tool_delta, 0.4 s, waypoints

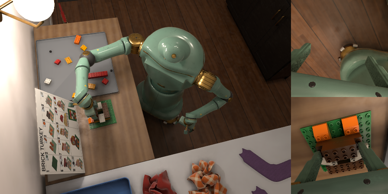R -168 1254 475, 17 98 6, -28 -1 96, 73. L 462 1628 516, 0 100 -1, -87 0 50, 110. Base. Camera 2122, 10 90 42, 99 -11 0

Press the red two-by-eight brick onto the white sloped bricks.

R482545469501505501475 L500500500 B500500500
